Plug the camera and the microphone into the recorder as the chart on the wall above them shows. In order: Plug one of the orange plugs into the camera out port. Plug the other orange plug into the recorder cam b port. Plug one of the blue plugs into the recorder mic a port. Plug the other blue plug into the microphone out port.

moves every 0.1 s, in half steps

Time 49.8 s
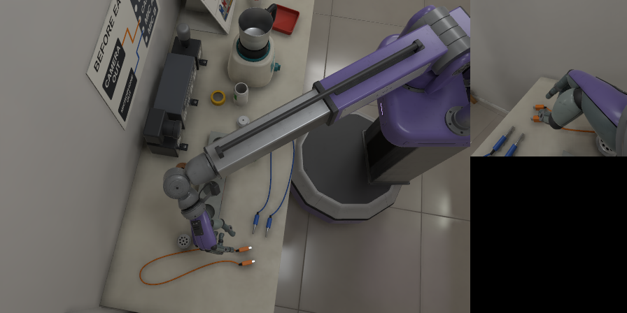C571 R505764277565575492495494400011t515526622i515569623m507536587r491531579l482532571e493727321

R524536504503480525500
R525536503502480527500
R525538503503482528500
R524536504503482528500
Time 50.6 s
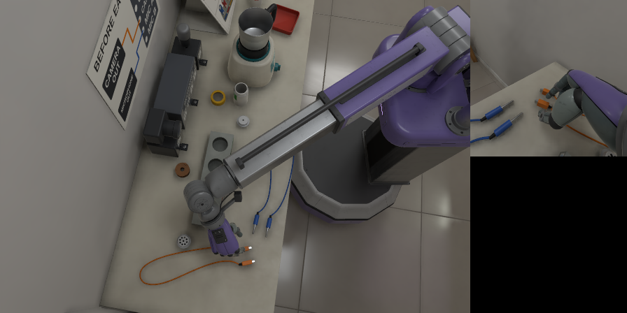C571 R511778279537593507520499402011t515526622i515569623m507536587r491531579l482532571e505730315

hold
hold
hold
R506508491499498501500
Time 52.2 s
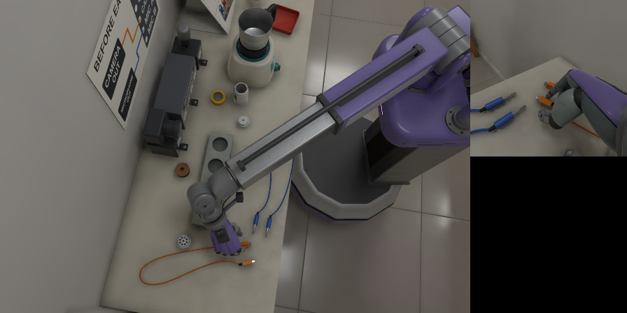C571 R512785280535593508522500403011t515526622i515569623m507536587r491531579l482532571e506735316

R497500514
R496500516
R497502517
R499504516
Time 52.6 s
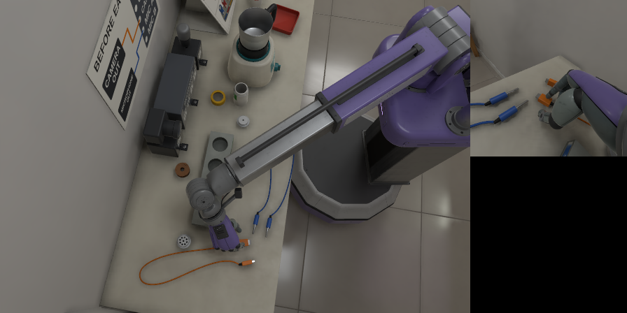C571 R511786283535593508522500403011t515526622i515569623m507536587r491531579l482532571e505735318

R499504513t500498500i499502500
R500504508
Ri499501500
hold
R501502501
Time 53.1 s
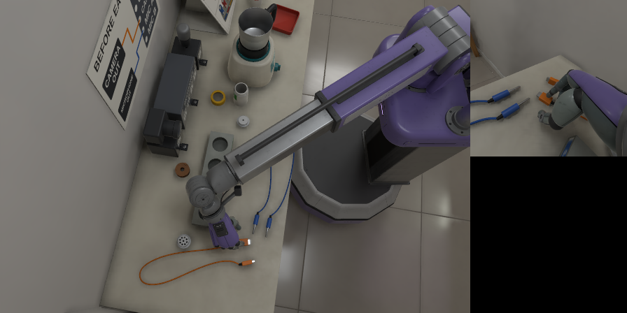C571 R511786284535593507522499403014t515524622i515572623m507536587r491531579l482532571e505736320

R501496499
R501488496i500499500
R500486489
R501486484
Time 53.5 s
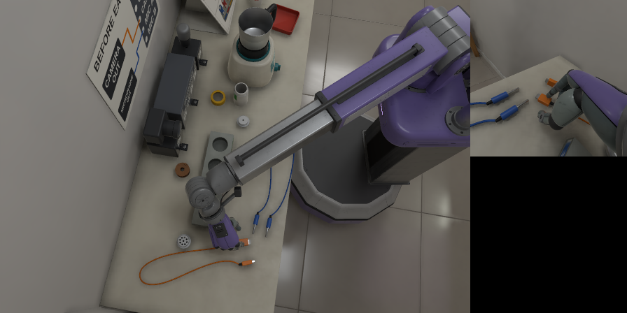C571 R511784283535593508522500403014t515524622i515571623m507536587r491531579l482532571e505734319

R503490489
hold
R501498501
hold
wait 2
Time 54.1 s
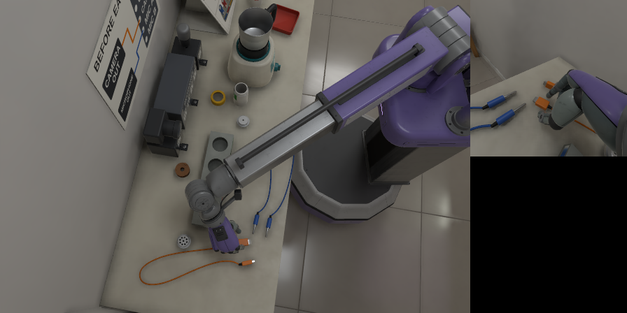C571 R511784281535593508522500403014t515524622i515571623m507536587r491531579l482532571e505734317

R503498500499504504500
R503498497499508507500
R504498496497512511500
R504498496499514513500
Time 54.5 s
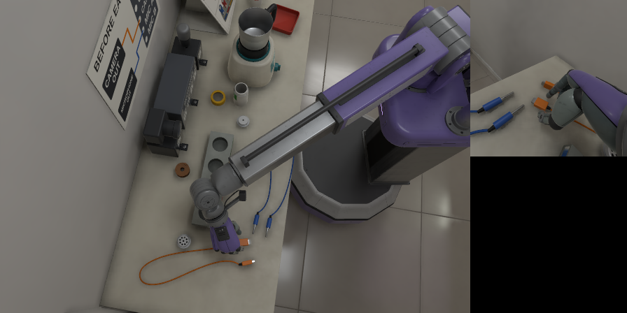C571 R511784280530595505516500401014t515524622i515571623m507536587r491531579l482532571e508733318

R506498497497514511500
R503500497499512510500
R501508499
R503516500
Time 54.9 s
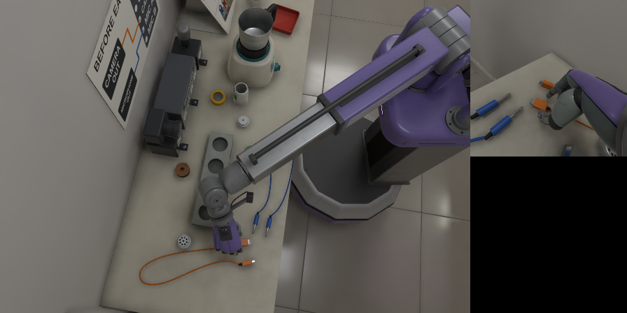C571 R511785279525597503510500400014t515524622i515571623m507536587r491531579l482532571e513733319

R501518501
R501514501
R501508501
hold
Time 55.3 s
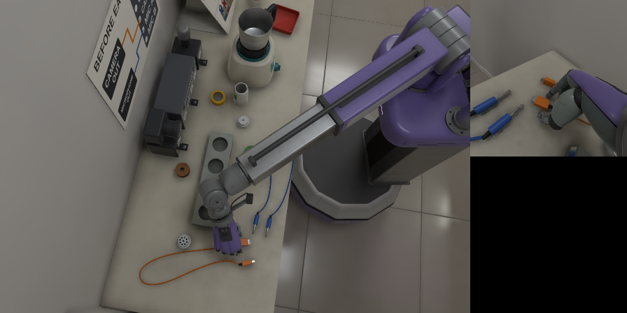C571 R511788279525597503510500400014t515524622i515571623m507536587r491531579l482532571e513735319

hold
Rt500502500i500494500
Rt500505500i501491499
hold
Rt500505500
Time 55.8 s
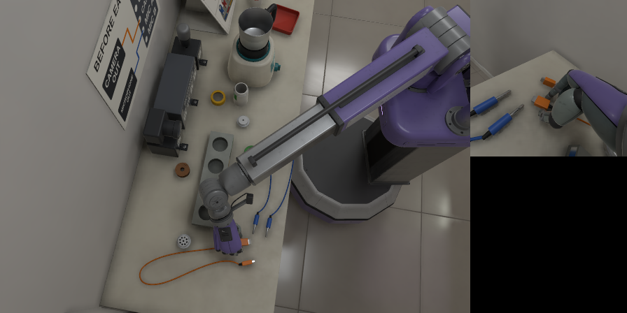C571 R511788279525597503510500400006t515528622i516564622m507536587r491531579l482532571e513736319

Rt500504500i500499500
Rt500503499i500501500r500500499
Rt501509497i501492499m500499497r500499497l501500498
Rt502516494i503483496m500498496r500499496l502499496
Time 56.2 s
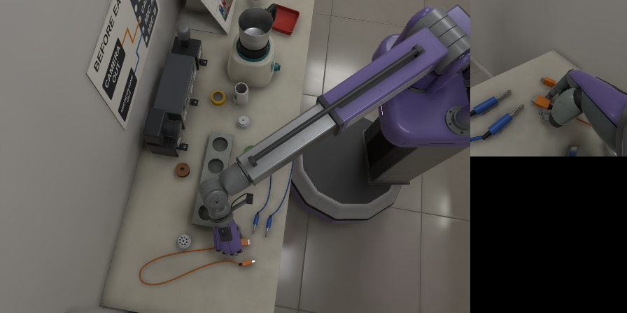C571 R511788279525597503510500400003t515531622i516564622m507536586r491531578l482532570e513736319

Rt502518493i503480494m500498496r500499496
Rt502522492i503479493m500498496r500499496l502499496
Rm500498496r500499496l501499496
Rm500499496r500499496l501499496
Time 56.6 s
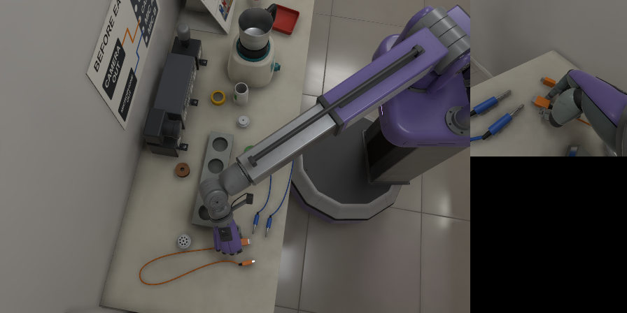C571 R511788279525597503510500400001t515532622i516562622m507533581r492530573l483530564e513736319

Rm500499496r500499496l501500496
Rm500499496r500499496l501500497
Rm500499496r500499496l501500497
R500494503m500499496r500499496
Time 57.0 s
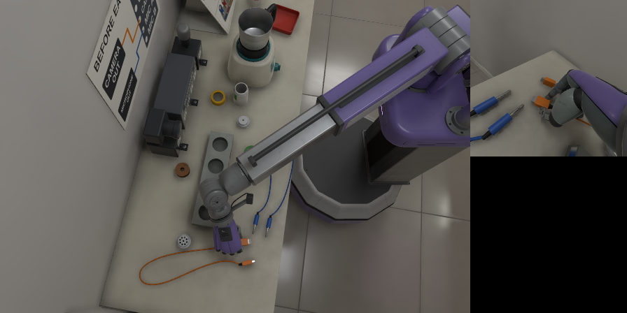C571 R511788279525597503510500400000t515532622i516562622m507532575r492528568l484530559e513736319

R500478503
R501462501499502499500m500500497r500500496l500501499
R497454500497508497500
R490454499496518493500
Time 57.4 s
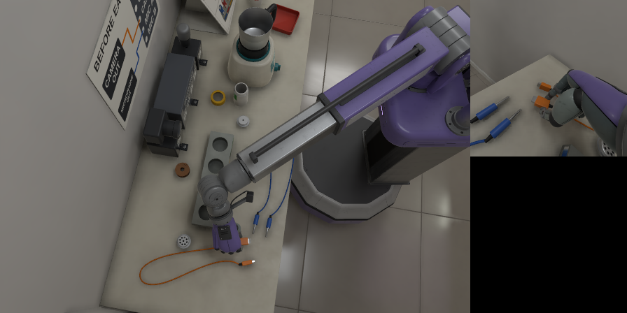C571 R511781279527596501506499400000t515532622i516562622m507532572r492528565l483531557e513731320

R484452499493528487500m500501498r500501497
R482448499491532486500
R480446497491534486500
R482446496491536486500
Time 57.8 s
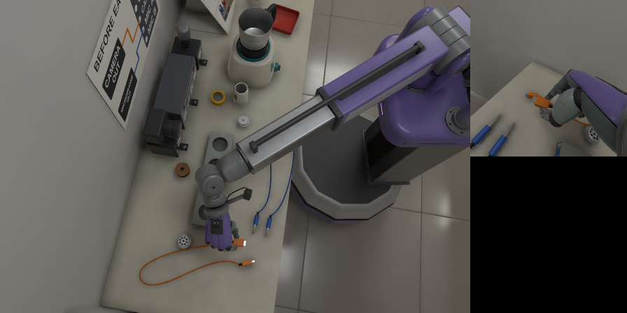C571 R507771278535593488483494402000t515532622i516562622m507533570r492529564l483531557e512725324

R482446496490536487500
R480444497491536489500
R480446500491536489500
R482448499491536489500
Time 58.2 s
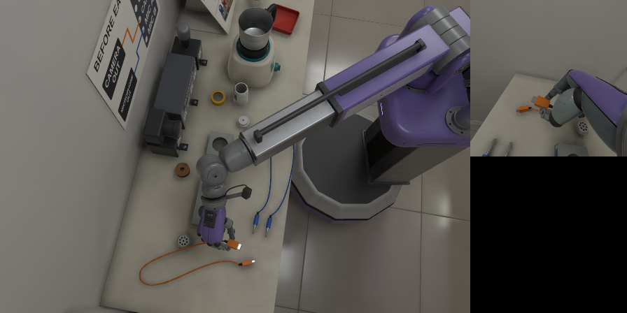C571 R503760276538589473457491410000t515532622i516562622m507533570r492529564l483531557e514718328

R482448499491536489500
R483450500493536490500
R483450503493536490500
R483452503493536490500
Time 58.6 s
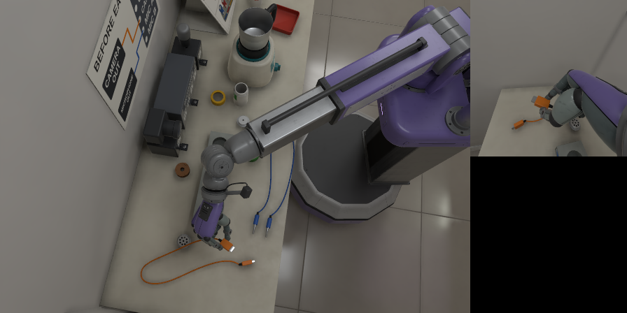C571 R498749276536584459435491424000t515532622i516562622m507533570r492529564l483531557e518711331

R484456504494538492500
R486458506494538492500
R486460509494538492500
R485466513494538492500
